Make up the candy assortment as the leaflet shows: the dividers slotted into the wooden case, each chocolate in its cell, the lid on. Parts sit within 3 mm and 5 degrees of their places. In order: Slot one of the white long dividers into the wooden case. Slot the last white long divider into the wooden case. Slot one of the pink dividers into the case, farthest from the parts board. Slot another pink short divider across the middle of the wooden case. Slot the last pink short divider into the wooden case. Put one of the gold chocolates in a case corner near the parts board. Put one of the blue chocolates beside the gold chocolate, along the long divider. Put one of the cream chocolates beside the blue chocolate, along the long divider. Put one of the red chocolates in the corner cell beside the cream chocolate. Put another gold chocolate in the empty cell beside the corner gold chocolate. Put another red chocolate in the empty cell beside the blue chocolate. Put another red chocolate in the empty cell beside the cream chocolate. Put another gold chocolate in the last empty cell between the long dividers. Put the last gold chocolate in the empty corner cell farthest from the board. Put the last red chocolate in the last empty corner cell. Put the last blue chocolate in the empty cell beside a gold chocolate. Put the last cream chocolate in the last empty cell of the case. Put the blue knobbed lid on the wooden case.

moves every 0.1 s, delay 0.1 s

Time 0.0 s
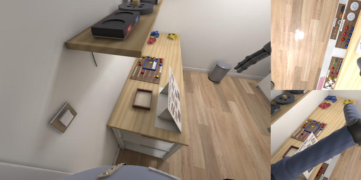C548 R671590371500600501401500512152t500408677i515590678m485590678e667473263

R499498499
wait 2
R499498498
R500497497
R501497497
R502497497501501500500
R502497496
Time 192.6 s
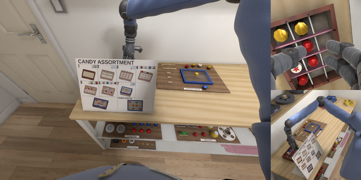C548 R491615409492598482462480410033t500472677i515527678m485527678e577500356

R557499508501509500500
R558499507501509499500e544500488
R559499507501509499500e540499487
R557498507501509499500e538501486
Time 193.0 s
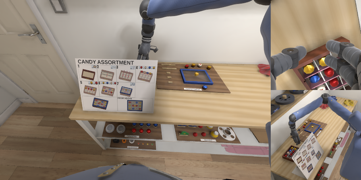C548 R516615413490598484451482415033t500472677i515527678m485527678e598500351

R557499508501509499500e536503486
R557498508501509498500
R557498508501509498500
R558499508501509498500
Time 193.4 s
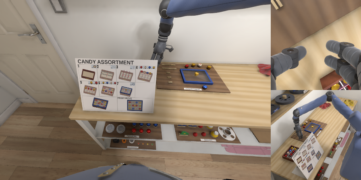C548 R542615416489599487439483423033t500472677i515527678m485527678e615500344

R557499508501508499500e529503485
R557498508501509499500e527502485
R557498507501509498500e524503486
R557499507501509498500e522505487
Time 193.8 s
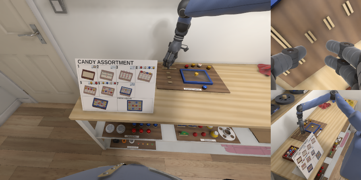C548 R567615420488599490429485431033t500472677i515527678m485527678e629501337

R557499508501508498500e520505487
R557498508501508498500e519506488
R557498507501509498500e517505489
R557498507501509498500
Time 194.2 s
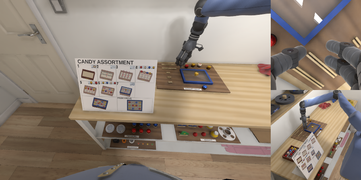C548 R593615424489599493420487441033t500472677i515527678m485527678e638502330

R557498508501509498500
R557499508501509498500
R556499507501509498500e508507496
R556498507501509497500e505506498
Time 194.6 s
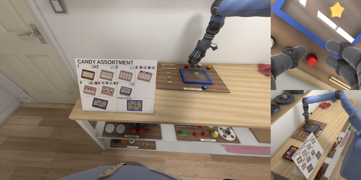C548 R618615427489599495413488452033t500472677i515527678m485527678e645504325

R557497508501509497500e503508501
R556499508501509498500e502510503
R549501507501507498500
R538503505501506498500
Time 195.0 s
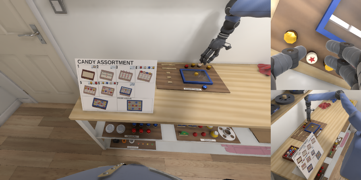C548 R644616431491600497407490465033t500472677i515527678m485527678e647507324

R525506503501505498500
R516509501500503498500
R507508500500502499500
R501505500
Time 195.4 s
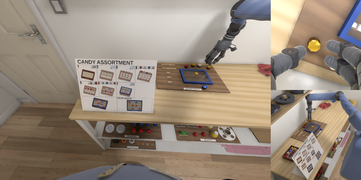C548 R654619433492600498405492470033t500472677i515527678m485527678e648510325

hold
hold
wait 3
R498498499
hold
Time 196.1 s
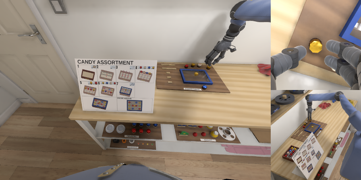C548 R654620433492600498405492471033t500472677i515527678m485527678e648512326

hold
hold
R500504498
R500509498
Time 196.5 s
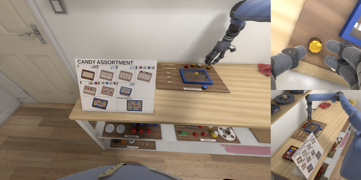C548 R654620433492600498405492471033t500472677i515527678m485527678e648512326

R500512498500501500500
R500511499
R499509499
R499506499
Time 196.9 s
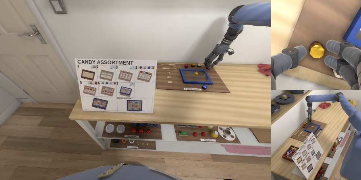C548 R655626433492600498404492472033t500472677i515527678m485527678e649515326

R499503499
hold
R499499499
hold
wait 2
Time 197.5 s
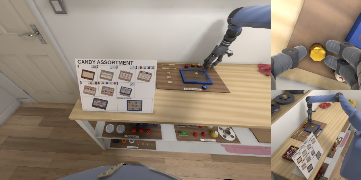C548 R655628433492600498404492472033t500472677i515527678m485527678e649516326

Rt500505500i500495500m500495500
hold
Rt500505500i500495500m500495500
Rt500505500i500495500m500495500
Rt500505500i500495500m500495500
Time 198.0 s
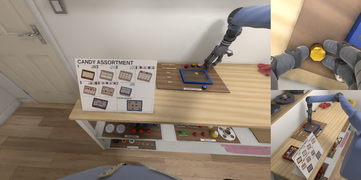C548 R655628433492600498404492472023t500477677i515522678m485522678e649516326

Rt500502500i500494500m500495500
Rt500502499i500498499m500499499
Rt500506498i500496498m500497499
Rt500509496i500494497m500495498
Rt500510497m500494498
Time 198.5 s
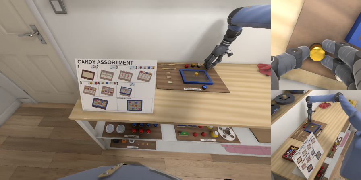C548 R655628433492600498404492472019t500478677i515520678m485520678e649516326

R498493499t500509497i500493498m500493498
R498484499
R494474498500498500500
R487468497500494500500e490483502
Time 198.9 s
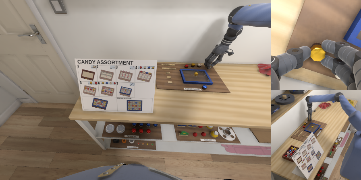C548 R655625433492600498404492472017t500480676i515519678m485519678e649515326

R472470496500490500500
R453480495500488500500
R441491494500486500500
R439497493499485500500e487492508
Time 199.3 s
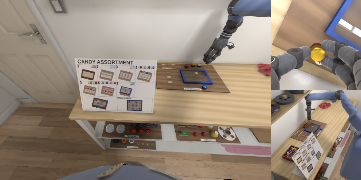C548 R643614431493600498409492459017t500480676i515519678m485519678e647506324

R438498492499485500500e485492510
R437498492500485500500e484494511
R438499492500485501500e483496512
R438498493500485501500e481496514
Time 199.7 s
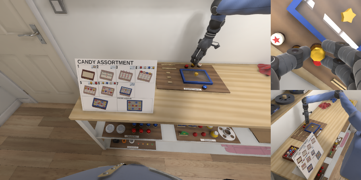C548 R616614429494600496421493440017t500480676i515519678m485519678e642501326

R438497494500485501500e479496515
R437498493500485501500e476497517
R437499492500485501500e474497517
R438498492500485500500
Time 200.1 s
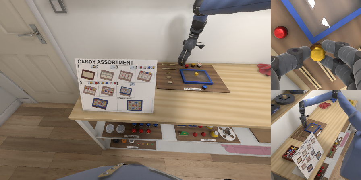C548 R589614426495600495437493423017t500480676i515519678m485519678e633498332

R438498493500485500500
R438498493500485501500
R438499492499485501500e466497518
R438499493500485501500e463496518
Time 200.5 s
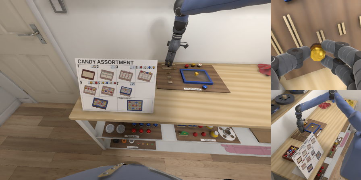C548 R562614423497600494456493411017t500480676i515519678m485519678e621495339

R437498493500485501500e462498517
R438499492500485500500e461500516
R439499493500485500500e459500515
R438498493500485501500e457499514
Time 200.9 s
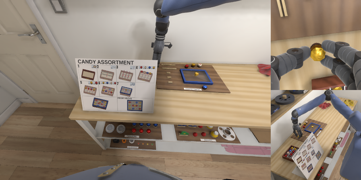C548 R535614420499600493477492403017t500480676i515519678m485519678e604493346

R438498493500485501500
R438499493500485500500
R437499493500485500500
R438499493500485501500e450500508
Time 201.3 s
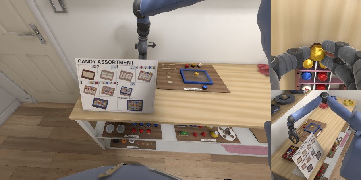C548 R509614418500600492500492400017t500480676i515519678m485519678e583491351

R438499492501485501500
R438498492501485500500
R443500493500487500500
R451501494500489501500
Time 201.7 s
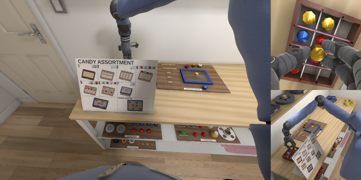C548 R482614415502600493523492403017t500480676i515519678m485519678e561491354

R464504495500491501500
R476508497501493501500
R486509498501495501500
R494507498
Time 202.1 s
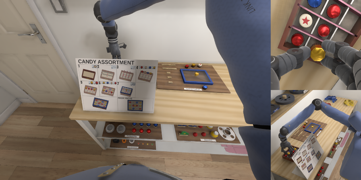C548 R466616414503600493537492407017t500480676i515519678m485519678e546493355

R499504499500499500500
R500501499
hold
hold
